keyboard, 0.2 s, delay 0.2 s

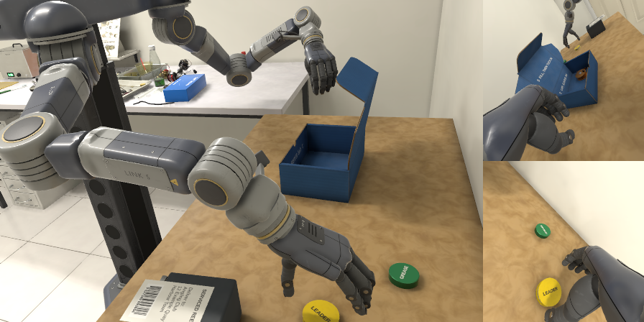R 66 426 388, 0 100 0, 99 0 -16, 80, tips 15 -1 124, 21 94 125, 3 95 125, -12 95 121, -28 96 107. L 180 350 1067, 1 97 -26, -6 26 96, 23, tips 15 -28 124, 21 -66 126, 4 -66 126, -12 -66 121, -28 -68 109. Base. Camera 1246, -6 46 88, 99 12 0

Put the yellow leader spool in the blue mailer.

R> f17
